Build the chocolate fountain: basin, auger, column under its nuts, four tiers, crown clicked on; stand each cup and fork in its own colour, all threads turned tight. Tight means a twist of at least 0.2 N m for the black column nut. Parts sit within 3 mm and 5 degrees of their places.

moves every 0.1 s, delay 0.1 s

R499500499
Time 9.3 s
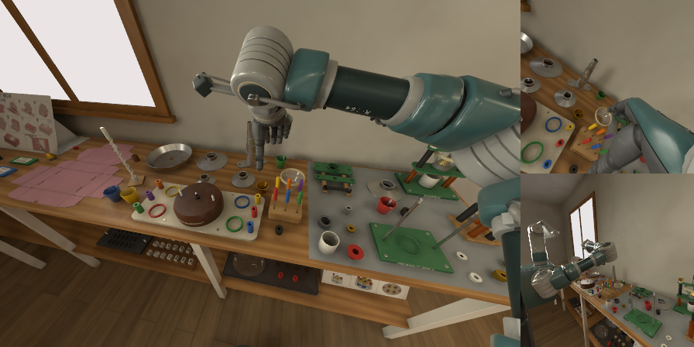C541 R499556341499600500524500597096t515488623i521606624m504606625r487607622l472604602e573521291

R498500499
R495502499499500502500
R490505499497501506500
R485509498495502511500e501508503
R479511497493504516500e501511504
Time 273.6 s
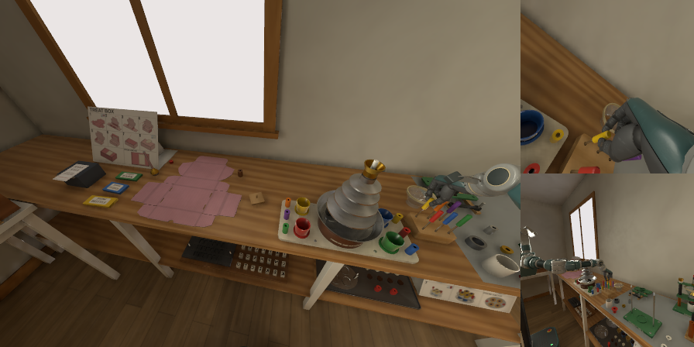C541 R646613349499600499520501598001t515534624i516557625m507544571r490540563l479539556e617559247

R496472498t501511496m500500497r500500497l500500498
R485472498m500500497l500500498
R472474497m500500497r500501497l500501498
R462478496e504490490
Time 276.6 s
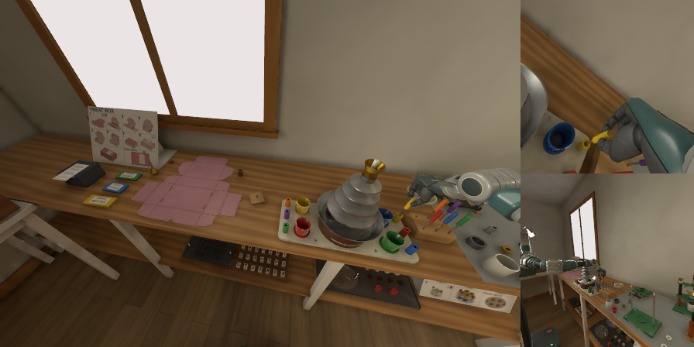C541 R629612348502600504520495598003t515533624i516557626m507545563r490543556l478542551e619558239

Rt500498500i500502500
Rt501498500i500502500
Rt500495500i499507500m500500502r500500501l500499501
Rt500491500i499511500r500498503l500500503
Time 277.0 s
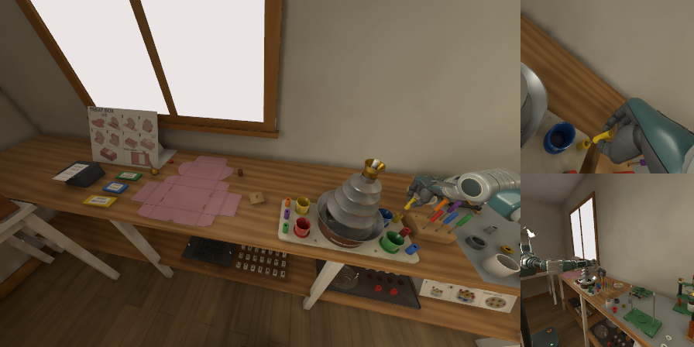C541 R629613348502600504520496598006t515531624i516559625m507545563r490542556l478542551e619558239

Rt500494500m500499507r500499506l501498505
Rm500499504r500499504l500499503
Rt500499500i500502500m499499507r500500503l501498505
Rm499500505r500500502
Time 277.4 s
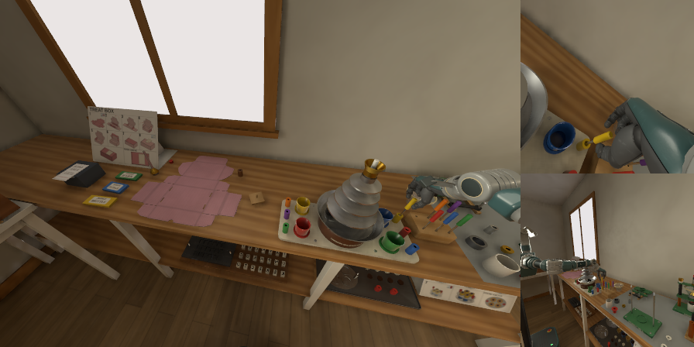C541 R629612348502600504520496598018t515524624i515570626m507544568r490540561l478540555e619558239

R499497500m500500505r500500502
R499488499r500500502l500500502
R500478498500501500500r500500502
R510472492500506500500r500500502
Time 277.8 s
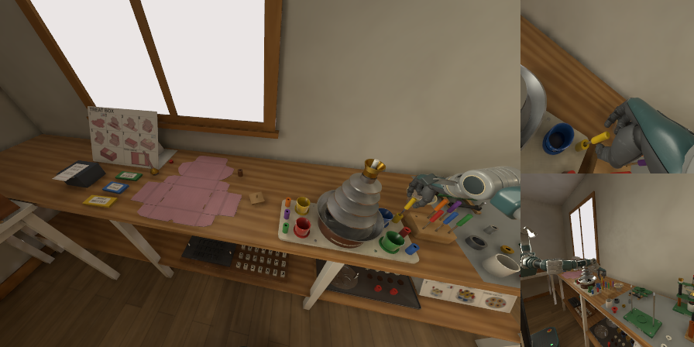C541 R629610348502600504520496598019t515523624i515570626m507543574r490540564l478539559e619558239

R522473484499511501500
R531478475497515502500r500500501e503490487
R533487472497517503500
R523501478498513502500
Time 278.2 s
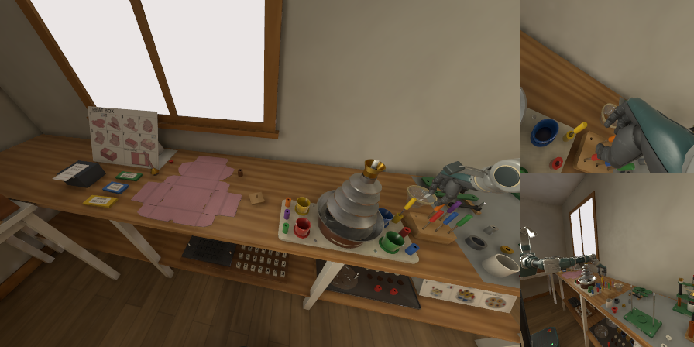C541 R639600340500600501536499593019t515523624i515570626m507543574r490540566l478539560e620555235

R512513488499507501500
R503512496
hold
hold
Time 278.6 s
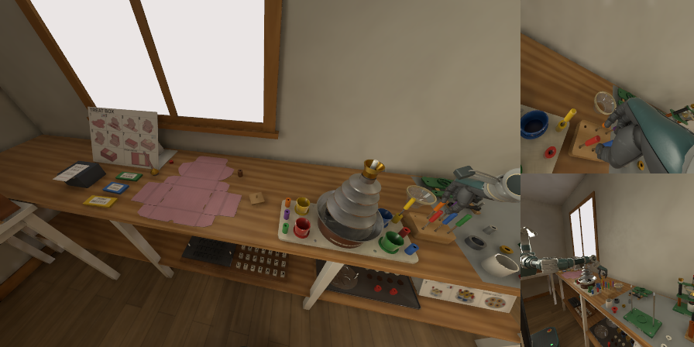C541 R644604336499600500545500589019t515523624i515570626m507543574r490540566l478539560e620555232

hold
hold
R498507498t500502500i500497500
R499515497t500504500i500494500
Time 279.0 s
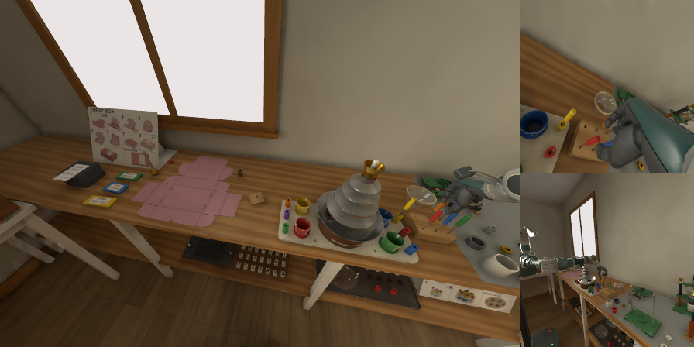C541 R644604336499600500545500589019t515523624i515570626m507543574r490540566l478539560e621555231

R499520497499501499500t500504500
R499518499t500504500i500494500
R498514500500500500500t500504500i500494500
R498509499i500494500
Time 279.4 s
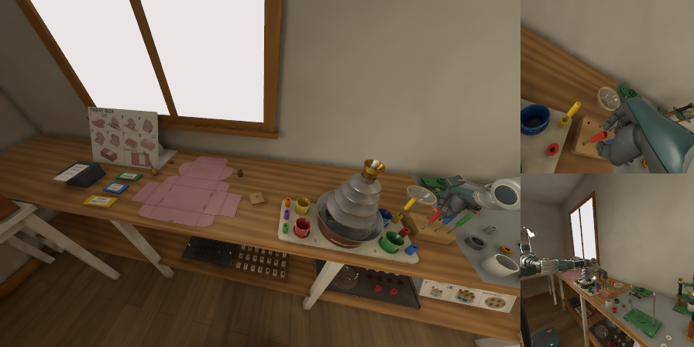C541 R644612336500600499546501589010t515528624i515563626m507543574r490540566l478539560e620556231

Rt500504500i501494500
R499500499t500504500i501494500
Rt500504500i501494500
Rt500501500i500497499
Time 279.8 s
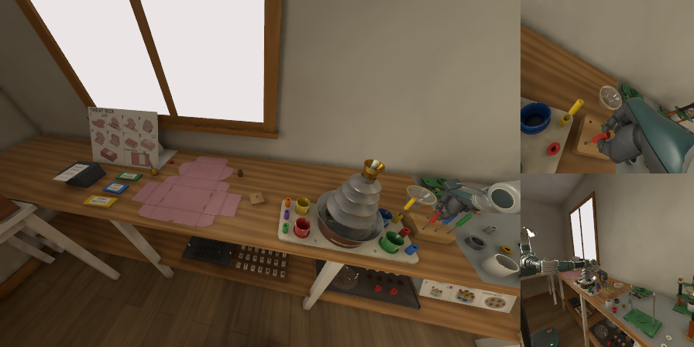C541 R644614335499600500545501589004t515532624i516557626m507543574r490540566l478539560e620557231

Rt501505498i501494497m500500499r500500499l501500499
Rt501510497i502490496m500500497r500500497l501500497
Rt501512496i502489496
R498499499t501511497m500500497r500500497l501500497
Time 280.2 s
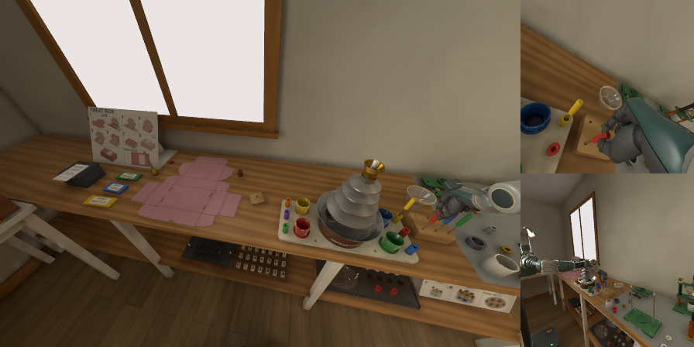C541 R644614336499600500545501589002t515532624i517555625m507543572r490540564l479539558e620557232

R498497499t501511497m500500497r500500497l501500497
R498490499t501509498i501491497m500500497
R499480499t501506499i501494498m500500497r500500497l500500498
R498474499t501504499i501495499m500500497r500501498l500501498
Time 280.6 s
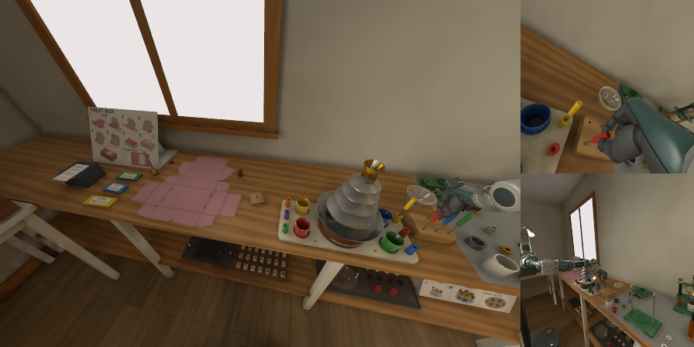C541 R644611336499600500545501589002t515532624i516556626m507544569r490540561l479539555e620557231

R496472499t501505499l500501499
R485473497r500502499
R473475495
R462478493
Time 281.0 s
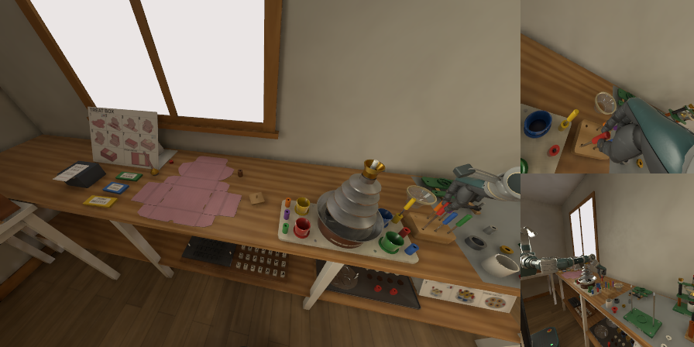C541 R640601335499600500545501589003t515532624i517556626m507544566r490541559l479540554e621555230

R459484492t501506498i500494497e501494493
R469496494t501508498i501492497m500501499l500501499
R482506496t501509498i501492497r499501499
R492510498t501509497i501491497m500501498r499501498l500501498
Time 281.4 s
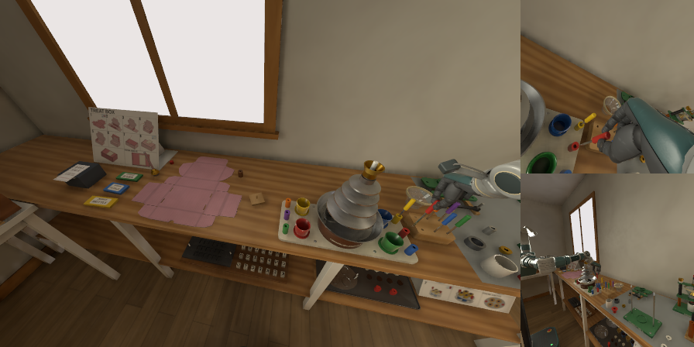C541 R627597333499600500545500589003t515532624i516555625m507544566r490542558l479541553e621553227

R497506499t501505498i501495498
R499503499t501505499m500499500r500499500l501500500
R499502499i501495499m500499501r500499502l500499501
Rm500499502l500499502
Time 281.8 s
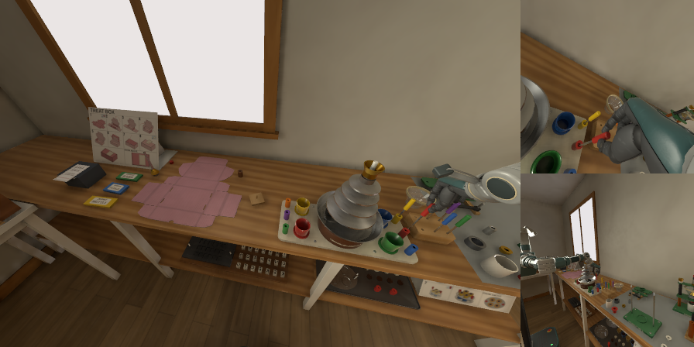C541 R626600332499600500545501589003t515532624i516556626m507544565r490542558l478541552e621554227

hold
hold
R498502500502500499500
R498505501503500498500
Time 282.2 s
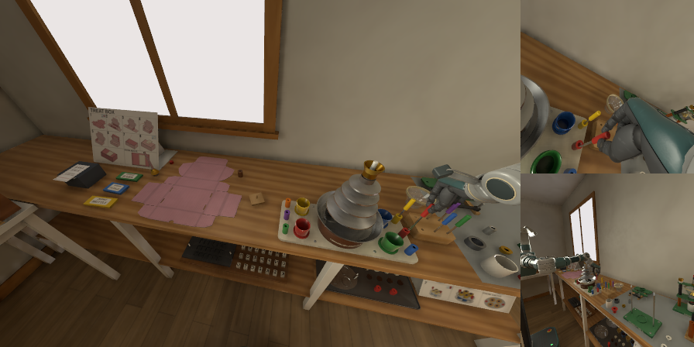C541 R626600332499600500545501589003t515532624i516556626m507544566r490542559l478540554e621554227

R499509501
R500512500
R499516499501500500500
R499519499
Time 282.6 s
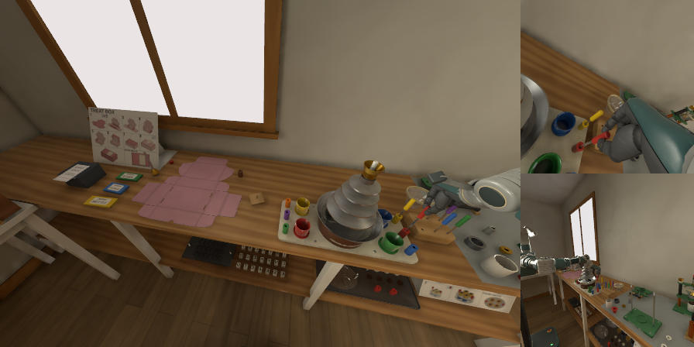C541 R626605333501600502545498589003t515532624i516556626m507544566r490542559l478540554e621555227

R499521499
R498520499
R498512499
hold
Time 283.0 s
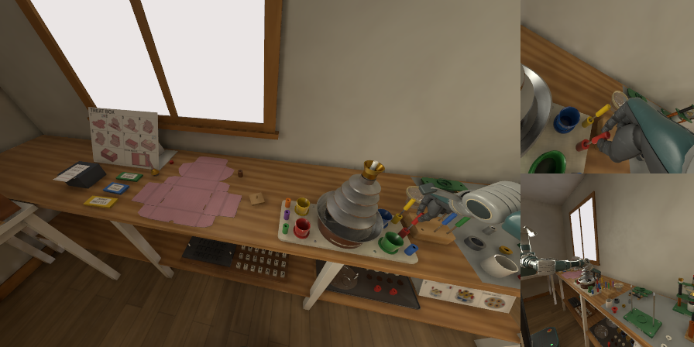C541 R626613333501600503545497589002t515532624i516556626m507544566r490542559l478540554e621557226

R499501499l501500500
Rt501507498i501493497
Rt501506498i501494498
Rt500502500i500498500l499500500
Rt500499500i500501500
Rt500498500i500501500
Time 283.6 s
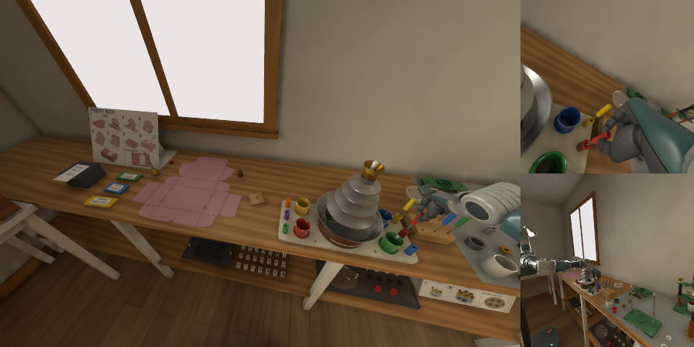C541 R626613333501600503545497589003t515532624i516557626m507544566r490542559l478540554e621557227

Rt500498500i500502500l501500500
Rt500497500i500503500l501500500
Rt500495500i499507500m500500501r500500501l501500501
Rt500490500i499513499m500499503r500499503l500500502
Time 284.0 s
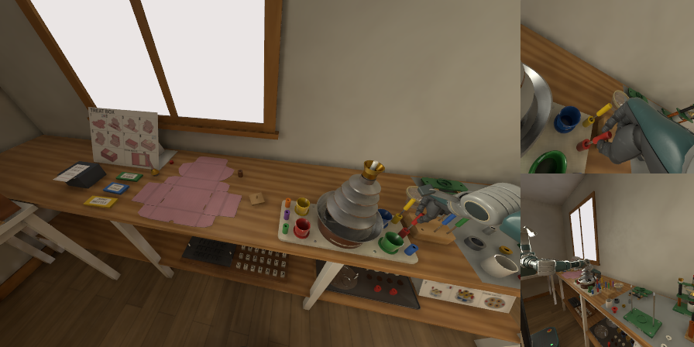C541 R626614333501600503545497589006t515530624i516558626m507544566r490542559l478540554e621557226

Rt500493500m500498504r500499505
Rt500497500i499506500m500499504r500499505l500500502
Rt500501500r500499503
Rm499501504r500500502l501500502
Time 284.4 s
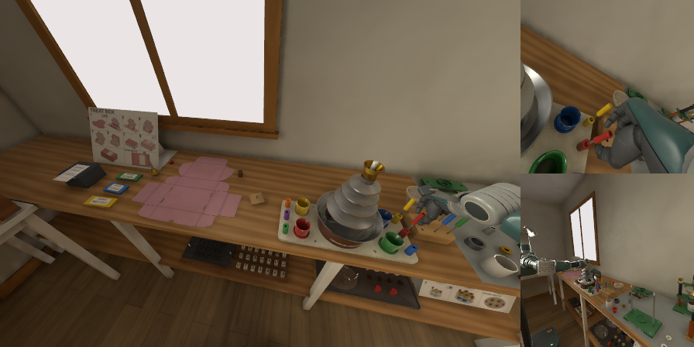C541 R626614333501600503545497589019t515522624i515570625m507542570r490540564l478540556e621557226

R499498499m500500502
R499490499m500501502
R500480499m500501501l500500501
R510475499
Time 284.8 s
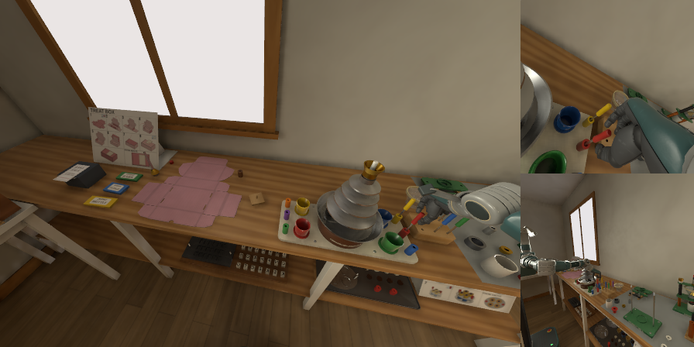C541 R626612333501600503545497589018t515523624i515571626m507542573r490540566l478540558e621557226

R523476498499500500500
R537482499498500501500l500499501
R544486501
R547490502498500501500e500497513
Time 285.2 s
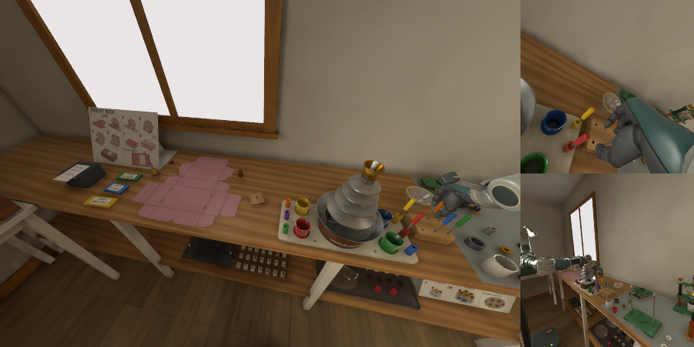C541 R635603333500600502545498589019t515523624i515570626m506543574r490540566l478540559e621555227

R543492502l501500501e499496515
R529502501
R513513500
R503513499
